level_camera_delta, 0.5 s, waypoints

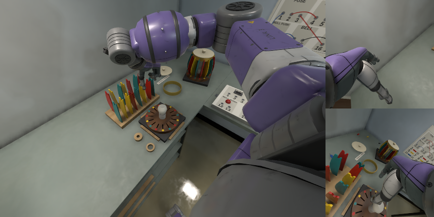R -54 335 441, 3 100 5, 60 -6 80, 38, tips 15 7 124, 15 77 126, 6 43 74, -10 41 66. L -461 143 43, 0 100 0, 65 0 -76, 96, tips 15 12 123, 21 -106 124, 4 -106 125, -13 -107 122. Base. Head -41 49. Camera 555, 0 76 65, 100 0 0

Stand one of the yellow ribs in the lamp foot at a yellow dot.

R442527564506515496473t500520500i500482500m500500500r500500500 L500500500500500500500 B500500500
